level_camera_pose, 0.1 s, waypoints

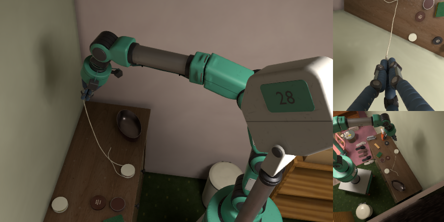R -233 1000 948, -32 94 12, 81 34 -48, 4. Camera 2440, 6 74 67, 100 -8 0
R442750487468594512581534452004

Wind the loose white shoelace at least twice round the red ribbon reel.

R451755470468594514581534452000
